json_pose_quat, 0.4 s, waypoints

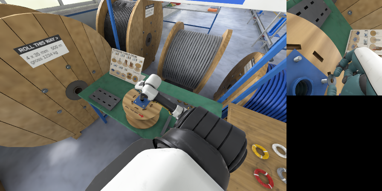R 415 -355 986, 7 -23 -97, 96 27 0, 9, tips 18 29 107, 18 62 108, 6 44 68, -10 41 60, -21 40 54. Base. Head -41 51. Camera 48 -55 1546, 47 -41 -78, -66 -76 0
{"arm": {"position": [0.415, -0.355, 0.986], "rotation": [0.096, 0.600, 0.791, -0.072], "gripper": 0.009, "thumb": [0.018, 0.029, 0.107], "index": [0.018, 0.062, 0.108], "middle": [0.006, 0.044, 0.068], "ring": [-0.010, 0.041, 0.060], "little": [-0.021, 0.040, 0.054]}, "base": [0.000, 0.000, 0.000], "head": [-0.714, 0.891]}

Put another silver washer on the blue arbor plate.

{"arm": {"position": [0.416, -0.354, 0.978], "gripper": 0.006, "thumb": [0.018, 0.031, 0.106], "index": [0.019, 0.058, 0.106], "middle": [0.006, 0.043, 0.068], "ring": [-0.010, 0.042, 0.060], "little": [-0.021, 0.041, 0.054]}}
